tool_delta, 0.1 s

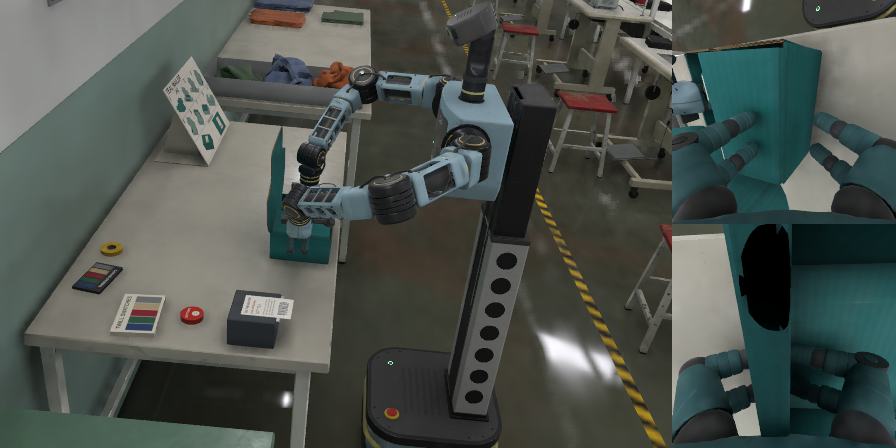R -4 1027 1873, 0 100 4, -7 4 -100, 4, tips 19 -11 106, 19 9 105, -19 9 105, -19 -11 106. L -17 946 1625, 4 80 60, -4 60 -80, 54, tips 19 36 120, 19 -34 120, -19 -35 120, -19 36 120. Base. Camera 1807, 4 48 87, 100 -8 0

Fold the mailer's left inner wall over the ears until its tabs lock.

R501499506502501500496t500505496i500494496m500493496r500510493 L499486516486500500478t500490496i500514496m500516495r500484495 B500500500
